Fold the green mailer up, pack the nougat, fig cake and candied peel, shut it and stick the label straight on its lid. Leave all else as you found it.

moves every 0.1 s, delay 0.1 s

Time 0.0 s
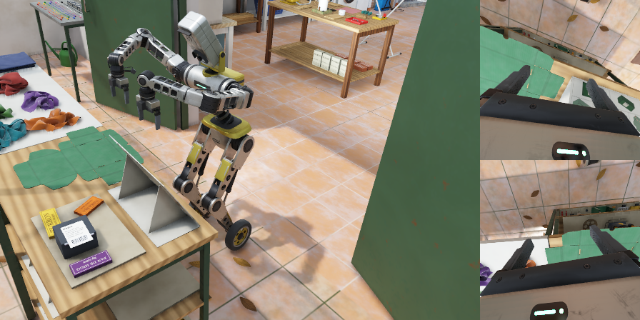C534 R357742746500600500573500432110e378679814 L411730660500600500574500432110e480690642

hold
B504500494
B514500480
B526499463
R498501500 L497501500 B536498450
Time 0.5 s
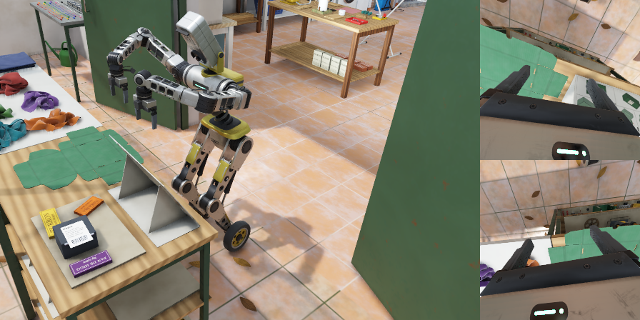C534 R354742749500600500569500428110e378679816 L402730661499600500569500428110e469690639

R499501501 B541498443
B541498442
B536498449
B526499463
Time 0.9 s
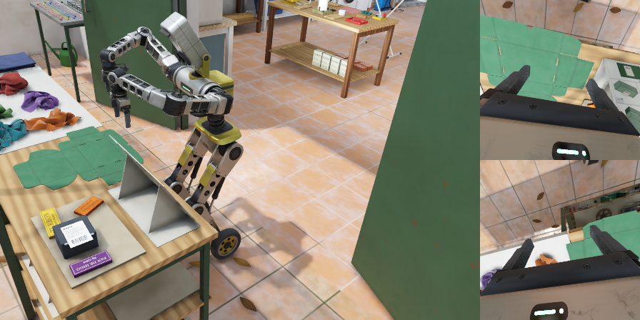C534 R342742760500600500556500417110e378679822 L374730664500600500556500417110e437690632

B513500481
L502499500
R501499499 L503499499
L501500499
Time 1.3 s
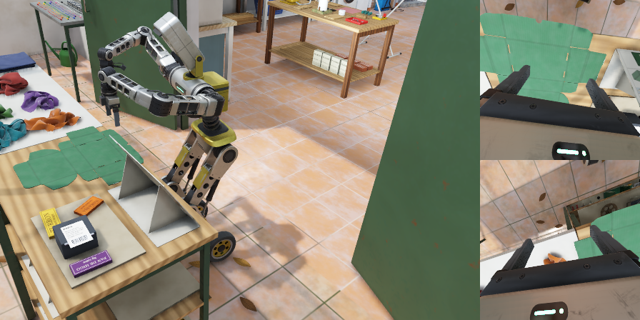C534 R340742762500600500553500415110e378679823 L370730666500600500553500415110e431690631

hold
hold
hold
R500501500 L500501500
R500505500e500505500 L500505500e500505500
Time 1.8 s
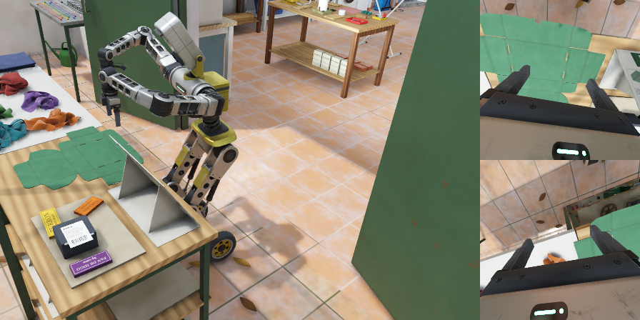C534 R340742762500600500553500415110e378679823 L370730665500600500553500415110e431690630

R500513500e500513500 L500512500e500513500
R500520500e500519500 L500520500e500519500
R500525500e499522500 L500525500e500522499
R500524500e499521500 L500524500e500522499
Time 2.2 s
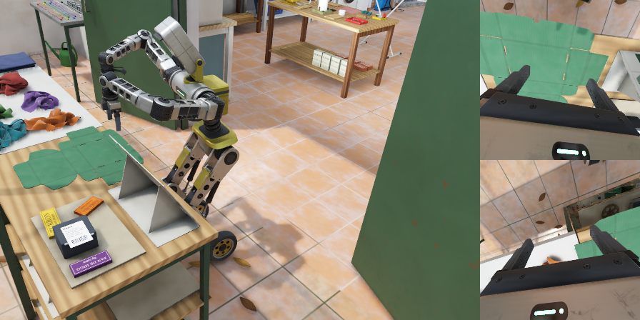C534 R340750762500600500553500415110e378686823 L370738665500600500553500415110e431698630

R500521500e500520500 L500521500e500520499
R500519500e500519500 L500519500e500520500
R500518500e500519500 L500518500e500519500
R500518500e500519500 L500518500e500518500
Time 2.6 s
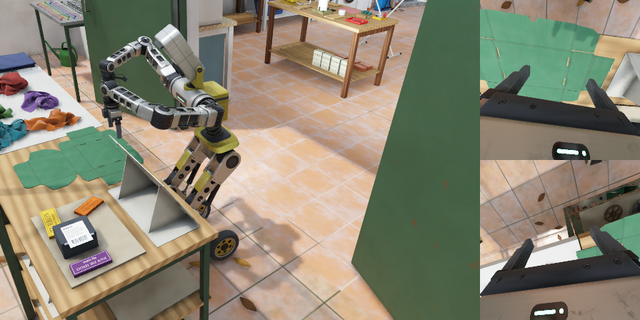C534 R340759762500600500553500415110e378695823 L370747665500600500553500415110e431707630

R500516500e501518500 L500516500e500517501
R500510500e501515500 L500510500e500514501
hold
L500500500
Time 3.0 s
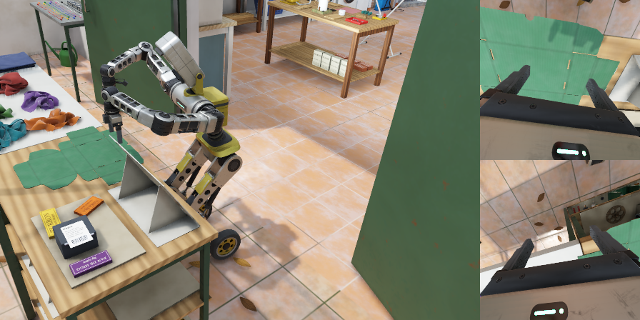C534 R340764762500600500553500415110e378701823 L370752665500600500553500415110e431712630

hold
hold
hold
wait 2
R500499499499500500500
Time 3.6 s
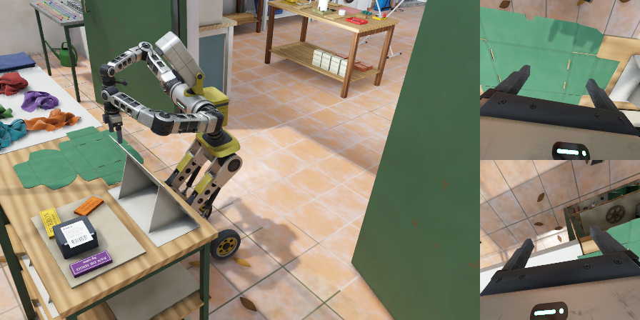C534 R340764762500600500553500415110e378701823 L370752665500600500553500415110e431712630

R499498499498500501500
R499497498497501501500e504499502
R499497498497501501500e505497502
R498495497496501502500e505499503
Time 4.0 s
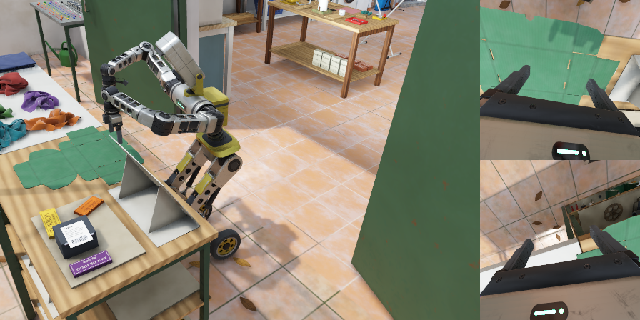C534 R340763761499600496552497415110e379701824 L370752665500600500553500415110e431713630

R499495497495501502500e505500505
R499494497495501503500e506500506
R498493495494500503500e507500506
R498492495493501503500e508501506
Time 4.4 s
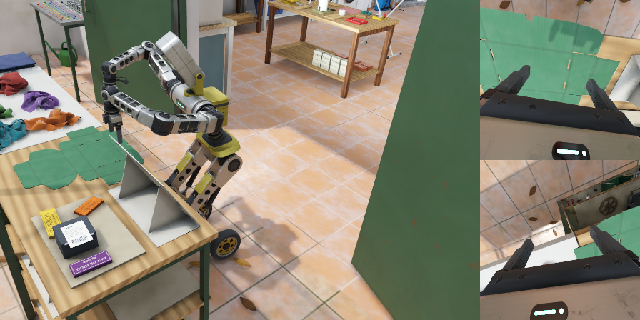C534 R339760760495599488552492415110e382701826 L370752665500600500553500415110e431713630

R498491495492501503500e509501507
R499490494491501504500e509502508
R499489493491501504500e509502508
R498487493490501504500e510502508
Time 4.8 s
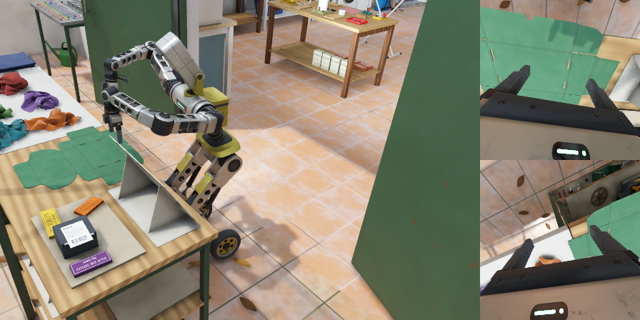C534 R338756757489596475551484415110e386701830 L370752665500600500553500415110e431712630

R498486492489501505500e510504508
R498485491489501505500e510505509
R498484491488501505500e510506509
R497482490487501506500e511507510
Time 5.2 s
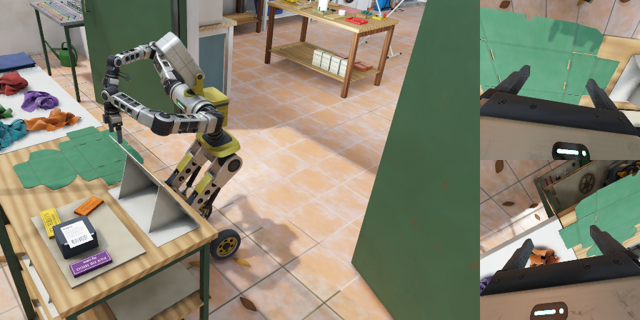C534 R337749753481589459551473418110e391704834 L370752665500600500553500415110e431713630

R496480489486501507500e510509510
R492478487484500511500e509512509
R483475484483499518500e506516509
R474473480484497526500e500517506
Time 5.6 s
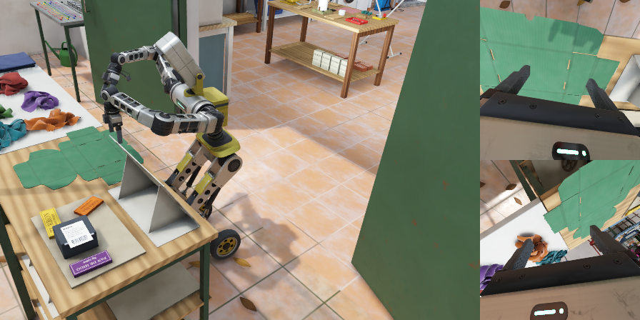C534 R333739747466572439557465426110e394709838 L370752665500600500553500415110e431713630

R471473478487495531500e494516502
R474474478490494533500e491516500
R482475477492492534500e490515499
R490475476494490534500e490513498
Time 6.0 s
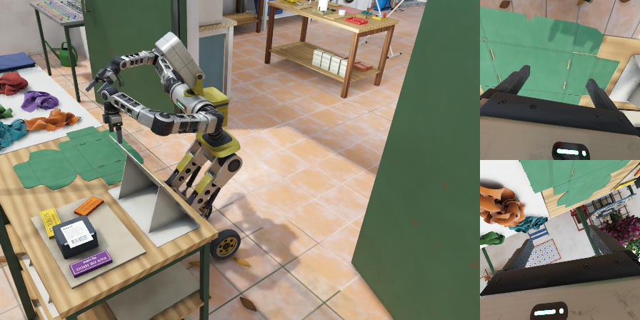C534 R322727737446538425577487437110e391716838 L370752665500600500553500415110e431712630

R500475475494489534500e490513497
R509475474494487533500e490513497
R519474474494485533500e491513498
R529476475494483534500e491515497
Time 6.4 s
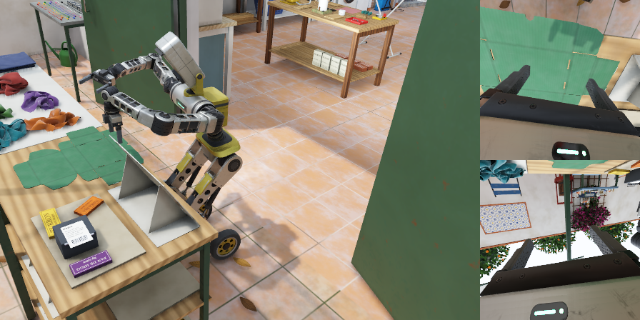C534 R326716726451503413585525453110e386722837 L370752665500600500553500415110e431712630

R539477477493481535500e491515496
R547476480492480536500e490516495
R557479483493478537500e488518494
R562482488493478539500e489518493
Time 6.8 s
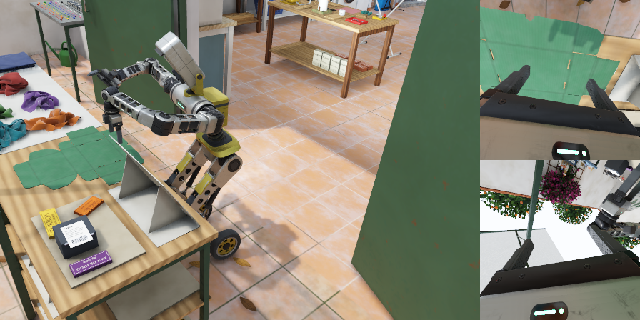C534 R347706716487475404570566473110e382730835 L370752665500600500553500415110e431713630

R561486493493480537500e488516492
R556491496493482533500e488511491 Le500499500
R552497498495483531500e487507490
R551501499496483531500e487504489 Le500500501
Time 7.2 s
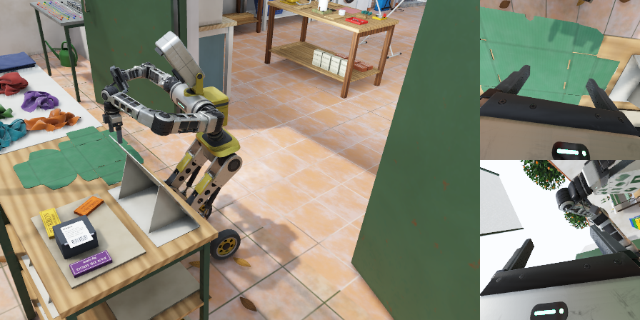C534 R372701714530471409534592481110e377735831 L370752665500600500553500415110e431712630

R547508501497483530500e486501488
R544514502498483530500e486499489
R540519503500484530500e487496488
R536523505501484530500e488494488 Le500499500
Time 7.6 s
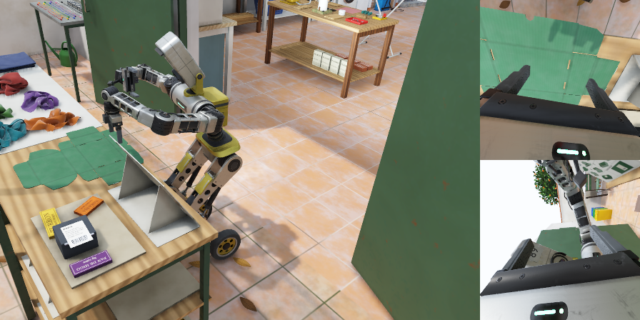C534 R392707715561490422493598482110e371734826 L370752665500600500553500415110e431712630

R530527506502485529500e489492488 Le500500501
R524530507503485528500e490491488
R519531508504486528500e491488488
R512532509504487528500e492487488
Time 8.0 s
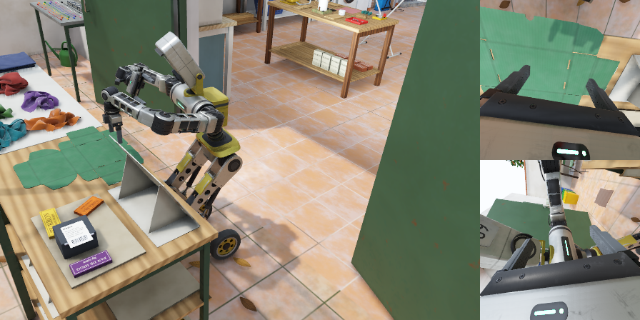C534 R404720718575524438455587480110e366730821 L370752665500600500553500415110e431712631

R506532510505488527500e494485490
R500530510506489526500e495484492
R495528511507489525500e496482492
R491526511507490524500e497483492
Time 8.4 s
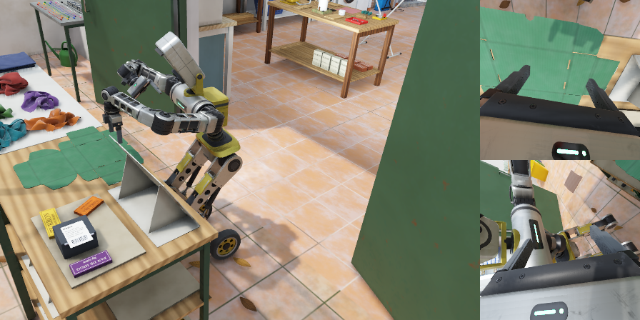C534 R404734722567558455428565476110e364723817 L370752665500600500553500415110e431712631

R487523510507492524500e498483492
R485520511508493522500e499483493
R483516511508494521500e500484494
R481513511507495520500e501486496
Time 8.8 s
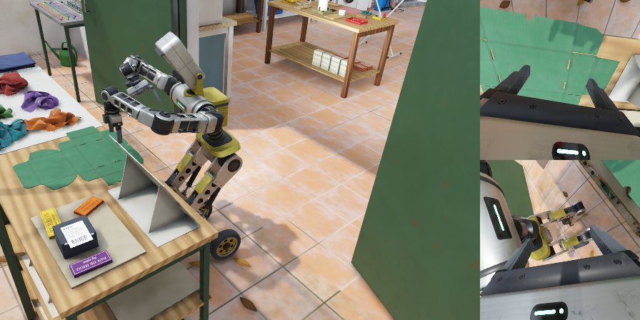C534 R397743727547583469412540473110e364716814 L370752665500600500553500415110e431712631

R481510511507496518500e502486496
R481508510507497516500e503485497
R481506509507497515500e503486497
R482503509506498514500e503488497
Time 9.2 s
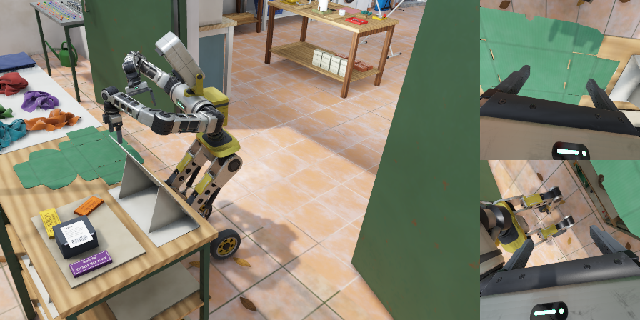C534 R389747732526595481406519471110e365709812 L370752665500600500553500415110e431712631

R484501508505499513500e503490498
R486501507505499511500e503490498
R488500506505499509500e502492499
R490499506504499507500e502494499
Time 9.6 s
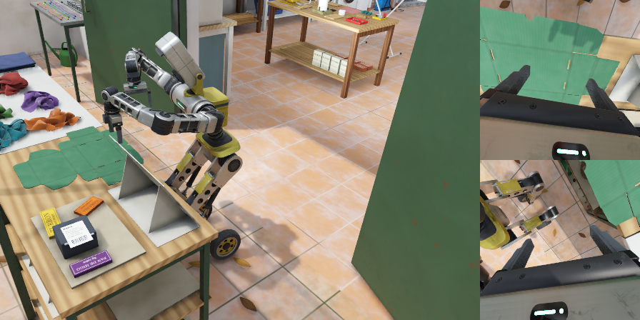C534 R382747735509599489405505470110e366705812 L370752665500600500553500415110e431712631

R492499505502499506500e503495500
R495499503502500504500
R497500501
R498500500500500501500
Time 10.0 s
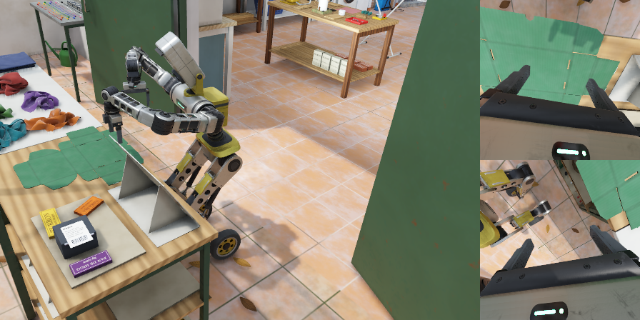C534 R380747737503600492405500470110e367704812 L370752665500600500553500415110e431712631

hold
hold
R479501487501510500483 L497500493500481501488
R457502474501521500466 L494499486500462501477
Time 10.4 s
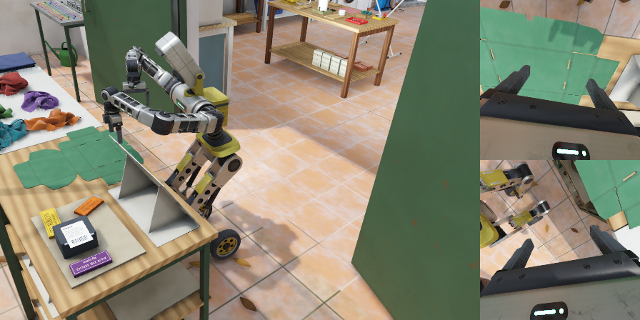C534 R376747735502600492403500475099e366703810 L369752664499600500563501422098e432712630

R450503469501524499500e490491473 L493499482500456501500
R450502470501524500484 L493499483500456501488
R449502470500524501500 L493499483500457502500
R449503469500524501483 L493500483500457502489
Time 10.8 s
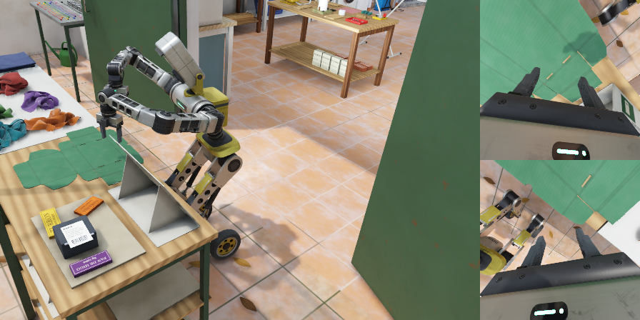C534 R354748721500600493401501512060e361700797 L366752657498600499598502479075e433710630

R449502469500525501500e492495463 L494499483500456501500
R449502469500525501483e494495460 L494499483500456501488
R449502470499524501500e495499458 L493499483501456502500
R450503470499524501484 L493499484501457502489
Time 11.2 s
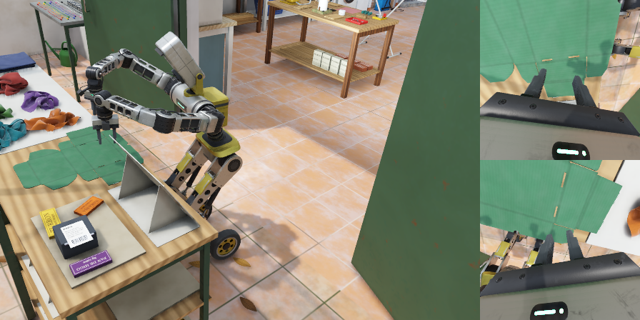C534 R331749708497600494412501547026e358699779 L363751649496600498589504545052e433709630

R454502472499523501500 L494499485500460502500
R457502474499521501500 L494499486500464502500
R462502477499518501490 L494499486501463502488
R468502481500515501500 L494500485501461502500
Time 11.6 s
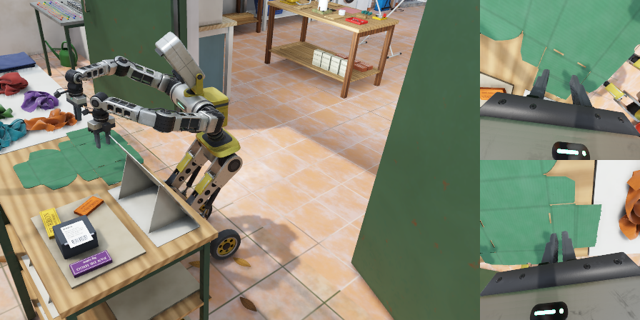C534 R312750696495600494431501572000e358704757 L360751642495600497548505587029e433709631

R477501487500511501500 L494499484501459502489
R490501493 L494499484501457503500
L494499484501457503490
L493499483502457503500
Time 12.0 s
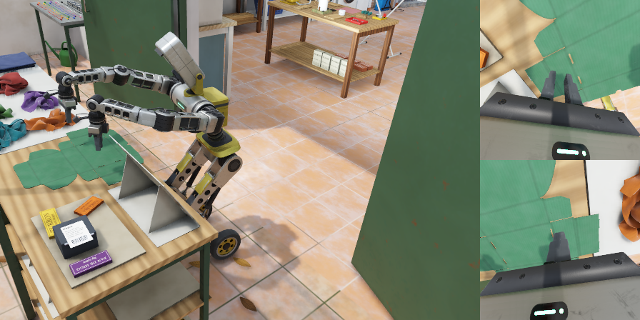C534 R307750693494600495438500579000e360708746 L358750635494600496485503599007e432709632

L493499485502460503494
L495500488501468502500
L497500492500479501500
L499500496500490500500
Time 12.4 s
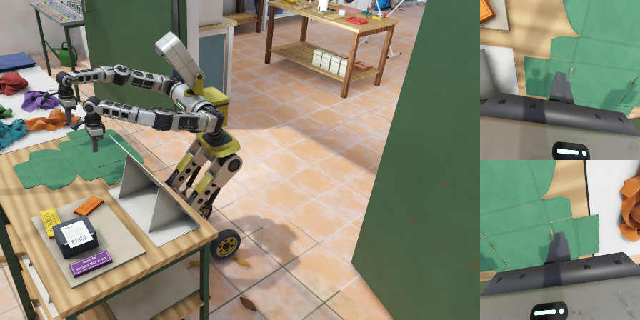C534 R307750693494600495438500579000e360707747 L355750630493600495440500580000e430709633

hold
hold
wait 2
R490515505498500502500 L501515491498500502500
R481531509497501504500 L502531482497500504500
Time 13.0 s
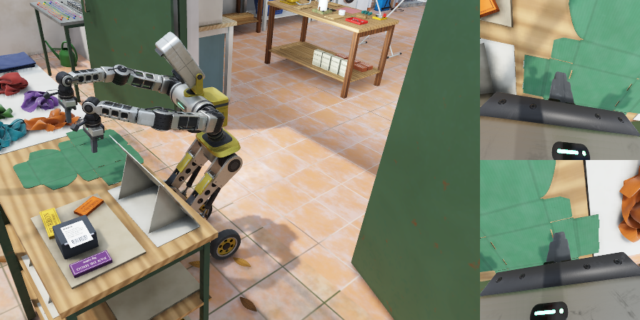C534 R306751693493600494438500579000e359708749 L355751629493600494439500579000e431710632

R478537511497501505500 L502538479497501505500
R479536510496500505500 L502536480497501505500
R481536510496500504500 L502536482497500504500
R484537508497500503500 L501537484497500503500
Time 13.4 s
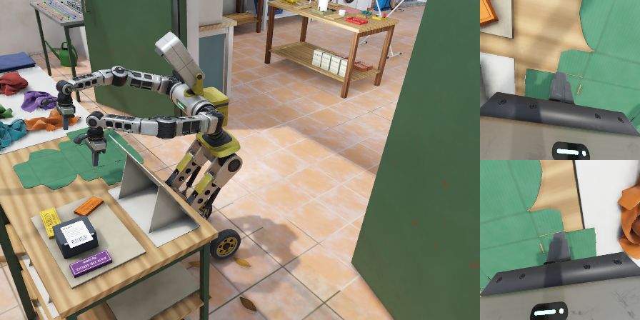C534 R297767698486598489439500579000e354715756 L356767620486598489439500579000e436717624

R490532505 L501532490
R497524501500500501500 L500523497500500501500
R501512498 L498512502
R503503496 L497503505
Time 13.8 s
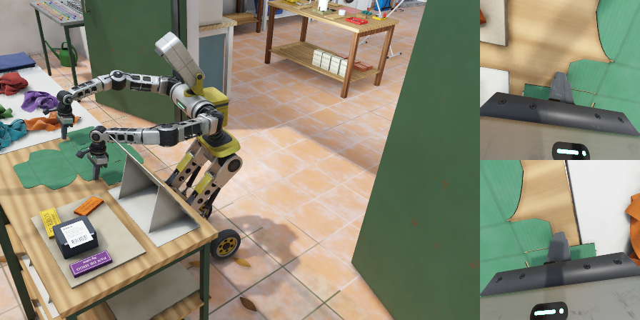C534 R293780699484598488439500579000e353720757 L356780617484598487439500579000e437722622

R503497496 L497498505
R501495498 L499495502
R501491498 L499491502
R502487498 L498488502
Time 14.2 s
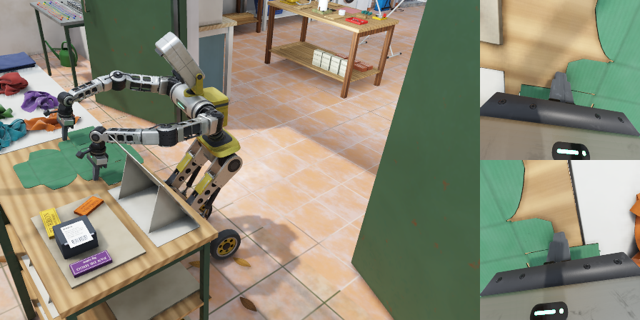C534 R294778698484598488439500579000e353719757 L356778618484598487439500579000e437721623

R504485496498500499500 L497485504501500501500
R505484494497500498500 L496482506502500502500
R506482492496500497500 L494481508504500503500e500489503
R509481489494500496500 L491481511506500505500e500491502
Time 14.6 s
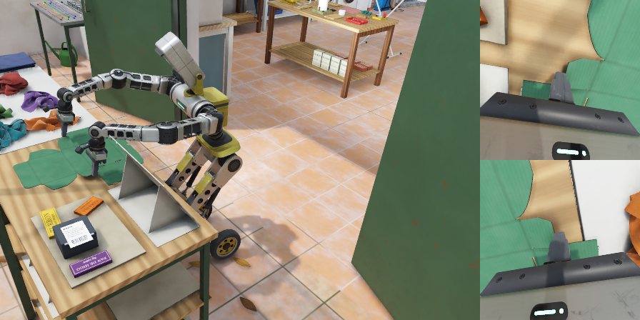C534 R295771697485598485439503579000e354716757 L355772619482598489439498579000e437718624

R512482485493499495500 L488481515507501506500
R514484481493499494500 L486484519507501506500
R516488478493500493500 L483488522508500506500
R518492476492500493500 L481493524508500506500
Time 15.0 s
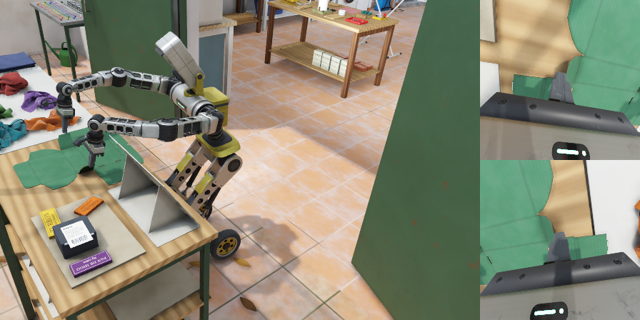C534 R300763690493597476439515578000e354715755 L350763626474597499440485578000e435716625

R519499474491500493500 L480499526508500506500
R520505473492500494500 L480503525508500506500
R519512475494500495500e500504496 L481509525507500505500
R517518477495500496500 L482514522505500504500
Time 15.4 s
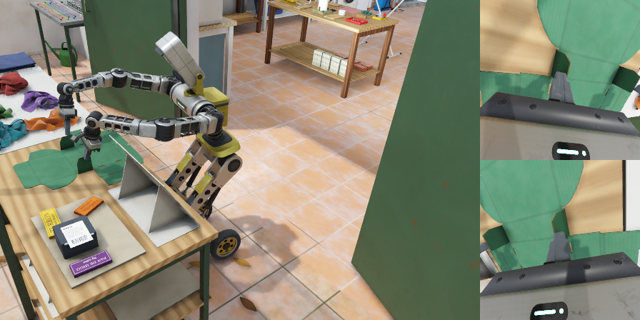C534 R309762679502593464442530575000e354716754 L341763637466593510442470576000e431719628

R514523481 L485519519503500502500
R511525485 L488522515
R508522489 L491521511
R506519493 L494518507
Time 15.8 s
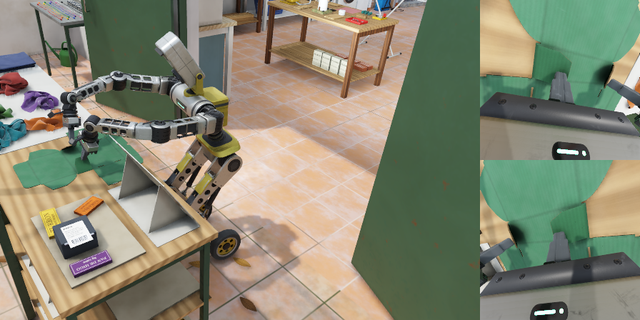C534 R315772671504592461443534574000e354720751 L335772645463592514442466574000e427724632

R504515496 L497514504
R502508498 L499508502
R498492502 L502493497
R493478508 L506479492
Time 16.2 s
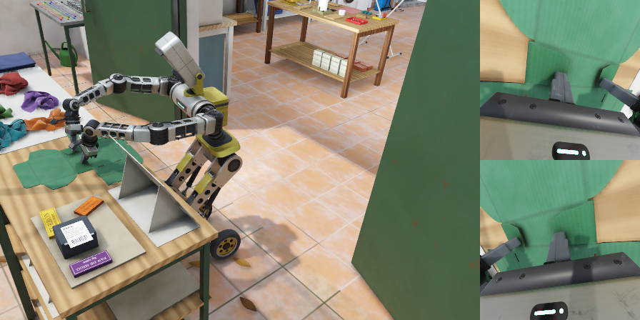C534 R316776670504592461442534574000e354721751 L334776646463592514442466574000e426725632

R486469518 L513470483499500500500
R485469525502500500500 L520468478499501498500
R498470527508498498500 L526470491500502492500
R515474528513497497500 L532474507500503487500
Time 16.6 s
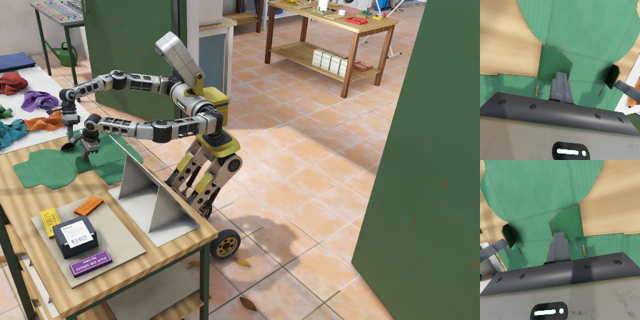C534 R311763678504593464442532575000e355715754 L341763639466593513442468575000e431718628

R522484535513497498500 L540484513499503486500
R522495543512498500500 L547494511497502488500
R521502547510499501500 L550502508496501491500
R520505548508500502500e502488547 L551506507496500493500
